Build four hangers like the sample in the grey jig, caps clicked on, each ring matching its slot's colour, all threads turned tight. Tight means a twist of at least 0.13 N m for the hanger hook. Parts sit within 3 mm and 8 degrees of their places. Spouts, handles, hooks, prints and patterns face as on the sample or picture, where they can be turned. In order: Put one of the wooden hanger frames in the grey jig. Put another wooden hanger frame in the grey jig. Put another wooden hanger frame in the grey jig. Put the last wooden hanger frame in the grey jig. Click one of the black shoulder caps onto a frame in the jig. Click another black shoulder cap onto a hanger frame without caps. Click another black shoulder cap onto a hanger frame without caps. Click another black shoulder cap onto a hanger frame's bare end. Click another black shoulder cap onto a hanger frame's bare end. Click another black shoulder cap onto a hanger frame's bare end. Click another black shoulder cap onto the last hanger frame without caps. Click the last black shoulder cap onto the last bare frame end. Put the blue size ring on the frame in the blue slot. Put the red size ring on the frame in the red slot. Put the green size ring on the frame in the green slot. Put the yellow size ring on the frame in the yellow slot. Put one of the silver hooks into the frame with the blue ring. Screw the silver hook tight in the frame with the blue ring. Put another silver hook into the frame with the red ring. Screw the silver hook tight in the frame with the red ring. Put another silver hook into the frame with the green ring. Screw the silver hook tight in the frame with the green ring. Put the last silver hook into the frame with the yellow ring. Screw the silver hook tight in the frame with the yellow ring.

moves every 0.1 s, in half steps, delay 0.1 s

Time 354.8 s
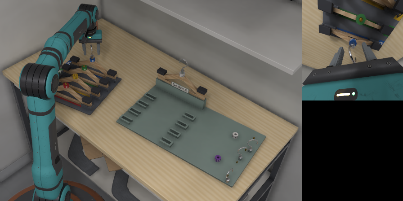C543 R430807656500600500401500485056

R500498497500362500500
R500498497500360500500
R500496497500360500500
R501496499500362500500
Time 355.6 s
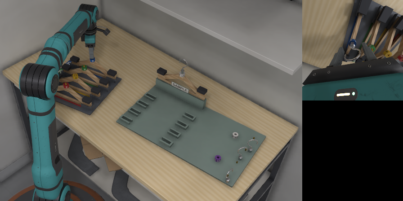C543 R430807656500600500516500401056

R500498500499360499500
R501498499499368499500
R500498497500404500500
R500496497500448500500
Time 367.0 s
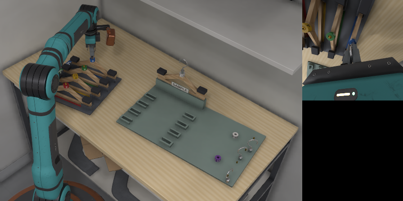C543 R430808656499600501503499600004

R499504499499600499500
R499504499499558499500
R499504499499524499508
hold
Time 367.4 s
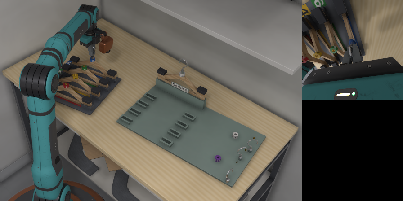C543 R430808656500600501560499580005

R499504499500504500508
hold
hold
hold
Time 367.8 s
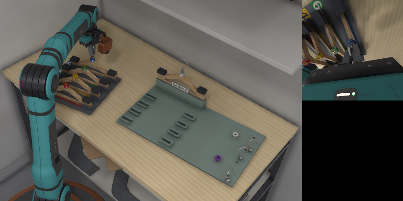C543 R430808656500600501563499578006

R499504499499502501526
hold
hold
hold
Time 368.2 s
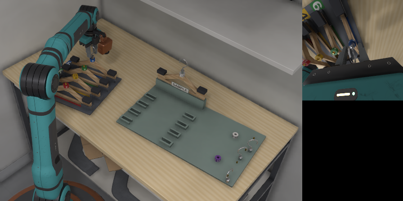C543 R430809656500600500563500577032

hold
R500496497
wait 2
R500482497
R500466497
R500442497
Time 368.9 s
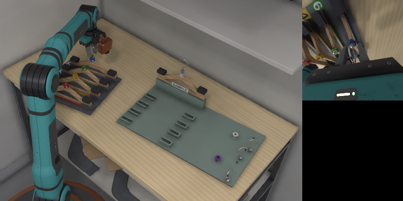C543 R430808656500600500563500577032

R502428496500498500500
R514428482500496500500
R530442465500492500500
R554460437500488500500
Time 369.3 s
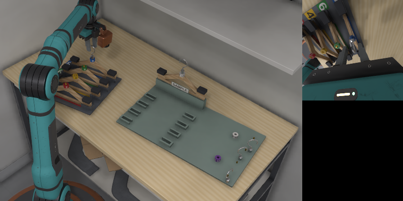C543 R431797655500600500562500578032

R575478416500484500500
R590490400500484500500
R596494394501484499500
R596498391499484499500
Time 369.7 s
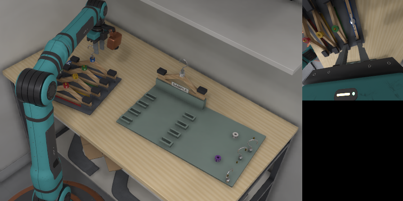C543 R443794641499600500555500583032

R597498390499482499500
R597498390499482499500
R597498390499482499500
R596498391500484497500
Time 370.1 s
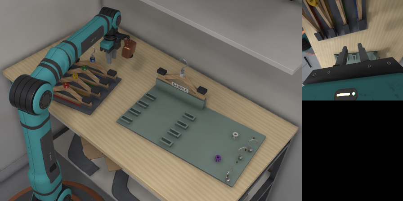C543 R458794624499600500547500588032

R596498391499484499500
R596498391499484499500
R597498390499482499500
R597498390499482499500
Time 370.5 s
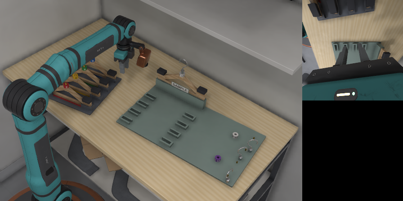C543 R474794606499600500538500592032

R597498390499482499500
R596498391499484499500
R596500391499484499500
R596500391499484499500
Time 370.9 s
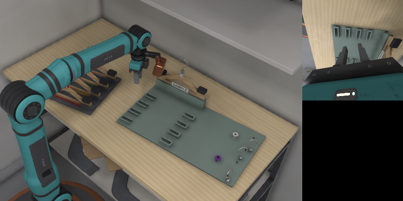C543 R490794588499600500529500596032

R597500390499482499500
R597498390499482499500
R597498390499482499500
R596498391499484499500
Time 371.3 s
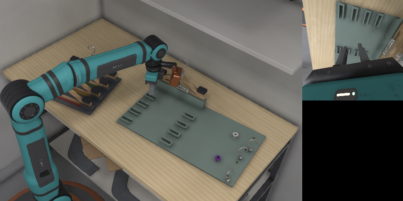C543 R506794571499600500519500598032

R596498391499484499500
R596498391499484499500
R597498393499482499500
R596500391500482500500
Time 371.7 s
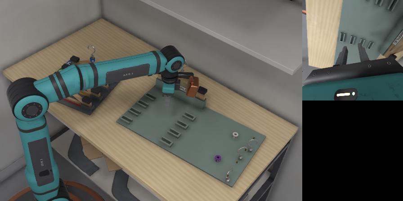C543 R521794553500600500510500599032

R596498391500482500500
R597498390499484499500
R597498390499484499500
R596498391499484499500
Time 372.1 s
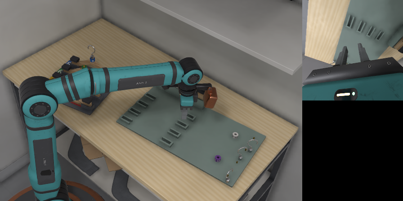C543 R537794535499600501500499600032

R596498391499482499500
R596498391499482499500
R596498391499482499500
R596500391499484499500
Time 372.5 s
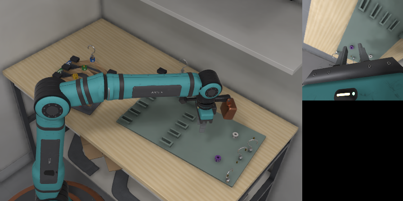C543 R553794517499600501490499600032

R594500393499484499500
R593500394499484499500
R588506398499482499500
R578532410500482500500
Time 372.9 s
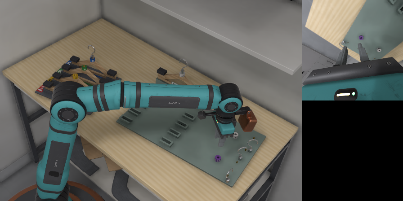C543 R569794500500600500481500598032

R563562427500480500500
R542592448500480500500
R524604467499482499500
R512592484499486499500
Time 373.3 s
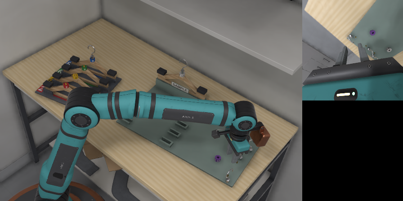C543 R579805488499600501470499595032

R503568492
R500536497
R499516499501498499500
R497502500
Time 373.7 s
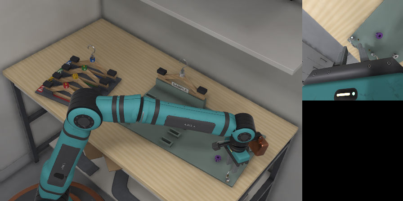C543 R581816487500600500466500594032

hold
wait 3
R494498500
hold
hold
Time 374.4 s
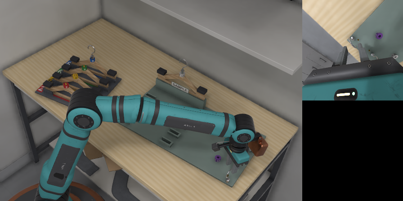C543 R580817487500600501465499594032

hold
R497496500
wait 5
R497502500500496500500
R497510500500490500500
R497524500500480500500
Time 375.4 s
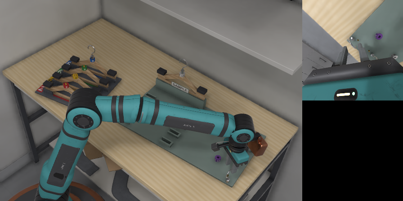C543 R580817487500600501464499593032

R499536499499472499500
R499548499499464499500
R499554499500460500500
R499556499500460500500
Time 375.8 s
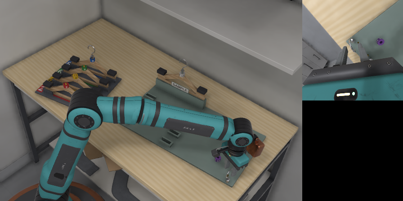C543 R580823487500600500449500586032

R500552500500462500500
R497540500500470500500
R497526500500480500500
R497512500
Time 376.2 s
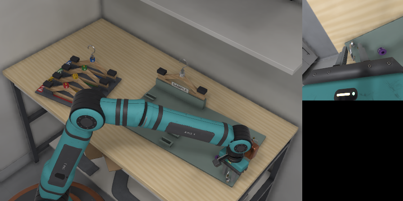C543 R580832487500600500433500574032

hold
R497500500500498500500
hold
R499498499500500500468
hold
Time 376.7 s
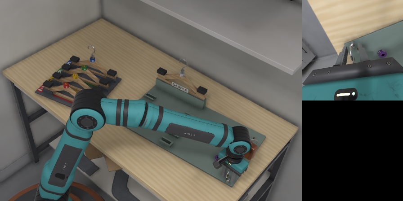C543 R580833487500600500431500572032

hold
R497496500
hold
hold
R497482500
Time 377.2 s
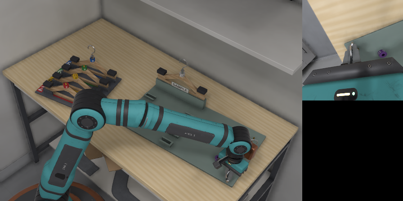C543 R580833487500600500431500572003

R497468500501498499500
R497452500501492499500
R497444500500486500500
R493430501500474500500
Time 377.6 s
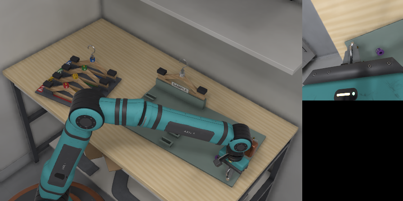C543 R580829487500600500429500571003

R487418506500462500500
R478410512500454500500
R469412517500450500500
R461420522500450500500
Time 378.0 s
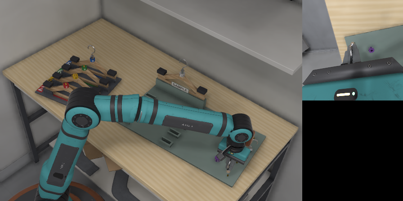C543 R578816488500600500416500554003

R455430528500450500500
R446440536500450500500
R439448540500448500500
R429458543500448500500
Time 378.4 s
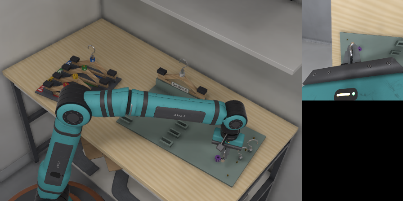C543 R571805493500600500404500528003

R421466547500448500500
R414476554500450500500
R409484558500450500500
R402490562501450501500
